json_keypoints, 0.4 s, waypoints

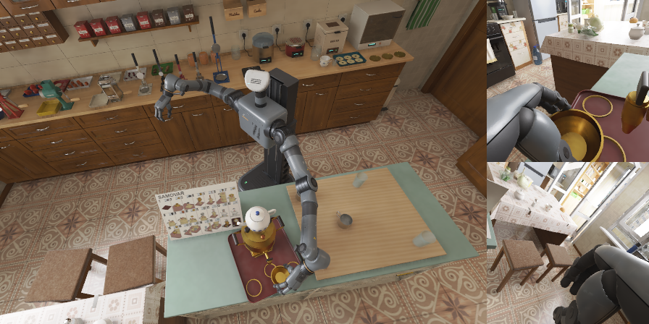R 505 -371 343, 18 3 -98, 97 17 18, 28, tips 17 25 123, 26 69 125, 6 69 124, -13 40 66. L 533 691 72, 23 -48 -85, -91 -42 -1, 86, tips 17 5 124, 28 -97 125, 6 -98 125, -14 -43 56. Base. Camera 723 789 1238, -32 -51 -80, -78 62 -8
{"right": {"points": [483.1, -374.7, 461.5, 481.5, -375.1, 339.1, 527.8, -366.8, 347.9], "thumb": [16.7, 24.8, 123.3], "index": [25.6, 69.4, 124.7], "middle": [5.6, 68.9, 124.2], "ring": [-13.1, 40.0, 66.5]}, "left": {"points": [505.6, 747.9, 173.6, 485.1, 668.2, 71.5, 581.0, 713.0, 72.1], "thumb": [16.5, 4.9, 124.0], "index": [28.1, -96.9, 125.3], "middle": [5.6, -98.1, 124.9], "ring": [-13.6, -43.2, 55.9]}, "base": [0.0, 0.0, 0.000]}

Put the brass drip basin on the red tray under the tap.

{"right": {"points": [482.2, -375.6, 461.7, 480.7, -375.9, 339.3, 526.8, -367.7, 348.0], "thumb": [16.8, 24.9, 123.3], "index": [25.5, 68.6, 124.3], "middle": [5.6, 69.1, 124.2], "ring": [-13.2, 40.0, 65.8]}, "left": {"points": [512.5, 696.6, 168.2, 499.7, 621.0, 65.3, 582.2, 659.6, 66.9], "thumb": [17.8, -14.8, 126.2], "index": [27.3, -84.3, 126.9], "middle": [5.6, -87.7, 124.8], "ring": [-13.3, -42.4, 56.2]}, "base": [-0.1, 0.0, 0.000]}
